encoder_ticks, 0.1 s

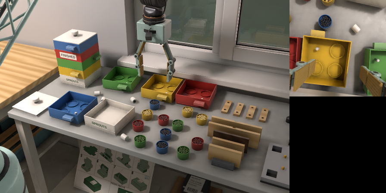R joints 13 42 99 0 39 -14, 809 -179 82, 0 0 -100, -1 100 0, 121. Torso joints 37. Base. Camera -321 -714 739, 76 39 -52, 44 -90 -3
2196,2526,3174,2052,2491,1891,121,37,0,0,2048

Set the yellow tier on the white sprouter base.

2186,2520,3186,2052,2486,1895,82,37,0,0,2048
